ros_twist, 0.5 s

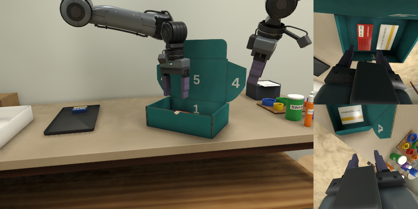R 266 -237 188, 22 25 -94, 97 -8 21, 50. L 265 22 115, 0 0 -100, -21 -98 0, 67. Base. Camera -501 -320 317, 84 46 -28, 47 -88 -4

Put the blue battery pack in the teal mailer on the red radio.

right_twist: {linear: {x: 0.000, y: 0.000, z: 0.000}, angular: {x: 0.00, y: 0.00, z: 0.00}}
right_gripper: {position: 0.050}
left_twist: {linear: {x: -0.015, y: 0.249, z: -0.005}, angular: {x: -0.01, y: -0.01, z: -0.39}}
left_gripper: {position: 0.067}
cmd_vel: {linear: {x: 0.000, y: 0.000}, angular: {z: 0.000}}
